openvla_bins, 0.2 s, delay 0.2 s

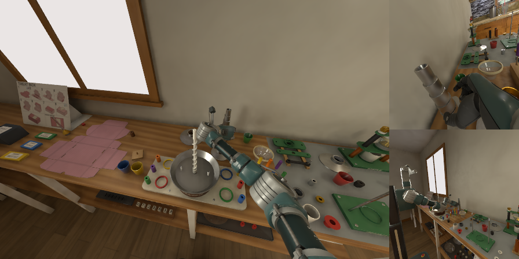R 182 -7 755, 16 -8 98, 98 13 -15, 35, tips 15 13 124, 15 82 125, 6 43 74, -10 40 66, -22 39 60. Base. Camera 606, 0 -75 -66

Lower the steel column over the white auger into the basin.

129 128 134 128 128 128 72 128 129 128 128 126 128 128 128 128 128 128 128 128 128 128 128 128 128
